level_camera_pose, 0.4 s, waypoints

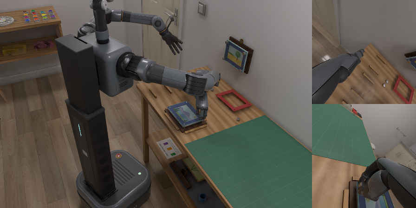R 266 1010 1191, 0 100 0, -8 0 -100, 11, tips 17 31 123, 24 58 125, 6 59 124, -13 41 58. L 157 838 1674, 56 50 -67, -22 -68 -70, 27, tips 58 -103 74, 33 -140 101, 6 -153 101, -22 -144 97. Base. Camera 1867, 0 61 79, 100 0 0
R567752548500600500492500400011t500500500i500500500m500500500r500500500 L539710669556550433478432430027t500500500i500500500m500500500r500500500 B500500500

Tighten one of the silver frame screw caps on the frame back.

R567753548500600500421500439000t501514496i499491497m500492496r500501498 L539710669556550433478432431026i501497496m500501501
